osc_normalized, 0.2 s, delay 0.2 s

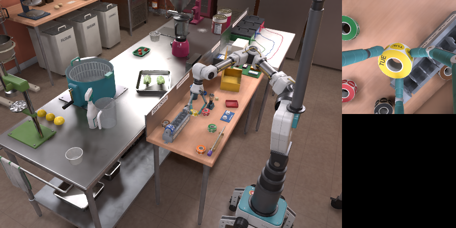R 593 -69 139, -2 20 -98, 96 28 4, 53, tips 0 -35 199, 23 13 199, -32 19 199. Base. Camera -4 1309 1318, 38 -68 -63, -87 -49 1

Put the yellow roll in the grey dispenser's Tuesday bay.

[0.066, 0.105, 0.030, 0.221, -0.034, 0.038, 0.56, 0.000, 0.000, 0.000, 0.000, 0.000, 0.000, 0.000, 0.000, 0.000, 0.000, 0.000, 0.000]
